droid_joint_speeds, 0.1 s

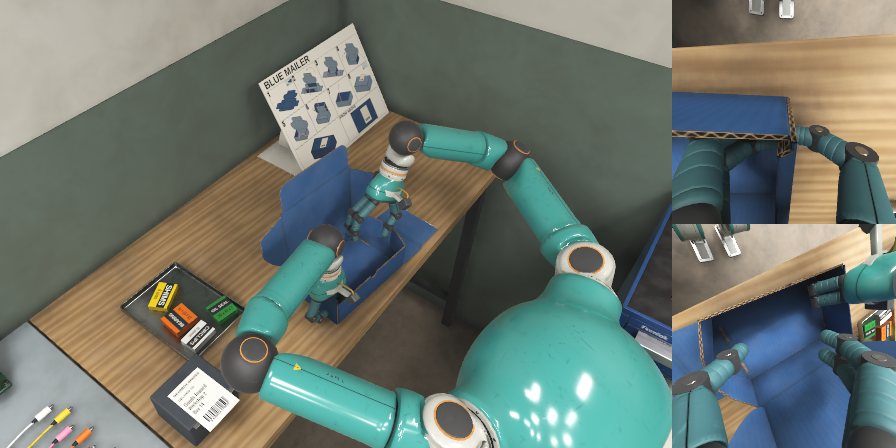R joints 114 60 -49 99 108 -91 -6, 509 -55 131, 1 42 -91, 26 87 41, 79, tips 0 -49 146, 12 47 147, -12 47 147. L joints 127 62 -84 109 104 -86 -15, 478 110 11, -1 0 -100, -3 100 1, 4, tips 0 11 128, 12 -11 130, -12 -10 130. Torso joints 342. Base. Camera -53 616 1053, 49 -49 -72, -71 -70 0

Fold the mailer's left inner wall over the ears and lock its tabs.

[0.20, -0.48, -0.16, -0.49, -0.22, -0.18, -0.67, 0.36, 0.000, 0.000, 0.000, 0.000, 0.000, 0.000, 0.000, 0.000, 0.000, 0.00, 0.00, 0.00, 0.00, 0.00, 0.00, 0.00, 1.00, 0.000, 0.000, 0.000, 0.000, 0.000, 0.000, 0.000, 0.000, 0.000, 0.000, 0.000, 0.000, 0.00]
